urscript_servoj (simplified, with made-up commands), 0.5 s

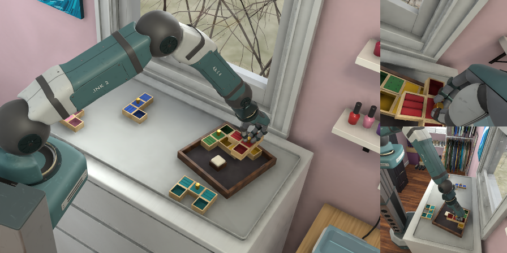R joints 39 60 82 8 8, 571 -392 118, -5 15 -99, 69 -71 -14, 6, tips 16 38 123, 23 60 125, 6 58 125. Torso joints 980. Base. Camera -573 -545 1222, 70 21 -69, 34 -94 6
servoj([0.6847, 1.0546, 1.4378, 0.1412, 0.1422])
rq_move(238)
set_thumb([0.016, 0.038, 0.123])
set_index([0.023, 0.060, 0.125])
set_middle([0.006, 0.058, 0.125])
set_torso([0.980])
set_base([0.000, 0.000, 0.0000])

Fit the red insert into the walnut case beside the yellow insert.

servoj([0.7427, 1.1256, 1.3889, 0.0911, 0.1833])
rq_move(255)
set_thumb([0.016, 0.044, 0.121])
set_index([0.023, 0.057, 0.124])
set_middle([0.006, 0.055, 0.123])
set_base([0.000, 0.000, 0.0003])
